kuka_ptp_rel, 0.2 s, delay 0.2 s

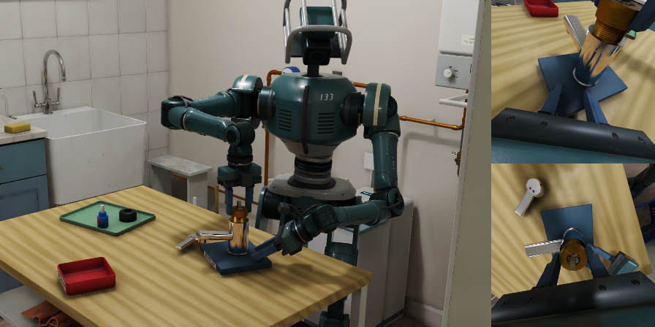R joints 92 27 -92 87 -88 89 -164, 502 -106 148, 0 0 -100, -69 73 0, 47. L joints 36 10 -35 74 -104 67 -61, 522 -44 36, 8 -84 -54, -100 -9 0, 40. Torso joints 429. Base. Camera 2095 343 753, -93 -25 -28, -27 96 2

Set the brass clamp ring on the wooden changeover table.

R: PTP_REL {A1 0.24, A2 0.03, A3 0.12, A4 -0.02, A5 0.20, A6 0.24, A7 -0.04}
R: GRIP(36.9)
